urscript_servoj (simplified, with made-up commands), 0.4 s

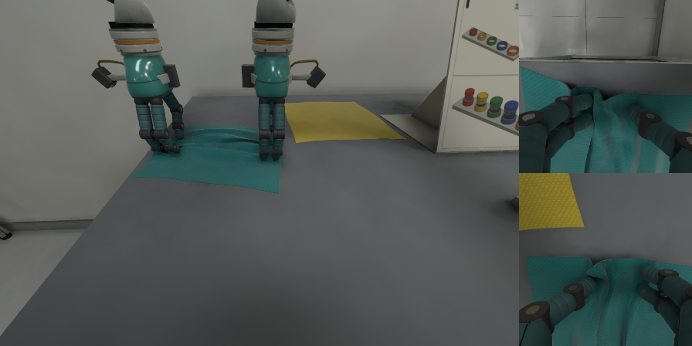R joints 90 31 -72 83 78 -86 -112, 503 -18 17, 0 0 -100, -100 -2 0, 47, tips 0 -20 146, 12 45 146, -12 43 146. L joints 79 53 -64 95 -102 86 58, 504 175 16, -1 0 -100, 100 1 -1, 38, tips 0 33 145, 12 -22 145, -12 -21 145. Torso joints 446. Base. Head 0 40. Camera 190 0 196, 77 0 -64, 0 -100 0
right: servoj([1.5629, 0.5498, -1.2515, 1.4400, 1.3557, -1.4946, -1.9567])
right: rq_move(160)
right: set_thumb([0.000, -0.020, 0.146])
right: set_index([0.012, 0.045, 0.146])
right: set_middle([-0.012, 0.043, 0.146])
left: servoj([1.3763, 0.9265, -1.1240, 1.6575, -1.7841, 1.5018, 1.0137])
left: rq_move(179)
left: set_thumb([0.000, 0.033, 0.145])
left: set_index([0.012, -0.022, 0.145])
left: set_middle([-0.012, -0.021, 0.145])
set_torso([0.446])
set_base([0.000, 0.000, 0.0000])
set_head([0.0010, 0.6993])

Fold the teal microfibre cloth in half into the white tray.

right: servoj([1.5602, 0.5484, -1.2539, 1.4374, 1.3561, -1.4944, -1.9583])
right: rq_move(174)
right: set_thumb([0.000, -0.012, 0.146])
right: set_index([0.012, 0.043, 0.147])
right: set_middle([-0.012, 0.043, 0.147])
left: servoj([1.3756, 0.9241, -1.1257, 1.6518, -1.7792, 1.5044, 1.0102])
left: rq_move(211)
left: set_thumb([0.000, 0.023, 0.143])
left: set_index([0.012, -0.015, 0.144])
left: set_middle([-0.012, -0.014, 0.144])
